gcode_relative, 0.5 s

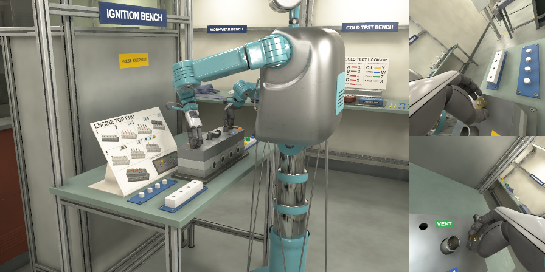R 375 -183 152, 1 1 -100, 71 -70 0, 14, tips 18 32 123, 26 56 125, 6 66 126. L 374 184 150, 0 0 -100, 80 -60 0, 32, tips 16 -23 124, 24 -70 125, 6 -70 125. Base. Camera -383 1492 572, 46 -85 -25, -88 -47 0

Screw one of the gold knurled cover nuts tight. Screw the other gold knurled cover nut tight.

T1 G91 G1 X0.0 Y0.0 Z0.0 A0.0 B0.0 C0.0 S24.7
T1 M100 (thumb) -0.9 -14.6 2.8
T1 M100 (index) 1.9 11.5 1.4
T1 M100 (middle) 0.0 11.4 2.1
T2 G91 G1 X0.0 Y0.0 Z0.0 A0.0 B0.0 C0.0 S32.1
M100 (base) -0.2 -0.2 0.0
